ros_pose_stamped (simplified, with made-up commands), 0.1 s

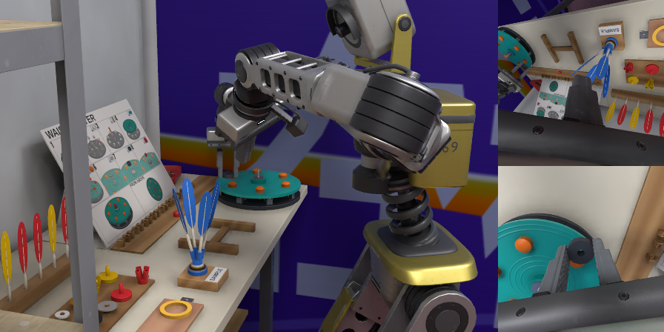R 296 -442 95, 1 0 -100, 100 0 1, 30. L 310 99 291, 6 -57 -82, 77 55 -33, 0. Base. Camera 416 1164 582, -10 -95 -28, -99 11 1
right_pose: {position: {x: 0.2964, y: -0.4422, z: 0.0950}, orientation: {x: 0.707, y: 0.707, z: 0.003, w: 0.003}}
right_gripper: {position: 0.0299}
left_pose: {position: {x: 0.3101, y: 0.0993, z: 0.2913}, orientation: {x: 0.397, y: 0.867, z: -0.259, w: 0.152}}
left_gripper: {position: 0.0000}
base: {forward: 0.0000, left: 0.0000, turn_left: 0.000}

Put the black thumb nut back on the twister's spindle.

right_pose: {position: {x: 0.2552, y: -0.4724, z: 0.1052}, orientation: {x: 0.540, y: 0.842, z: 0.000, w: -0.001}}
right_gripper: {position: 0.0003}
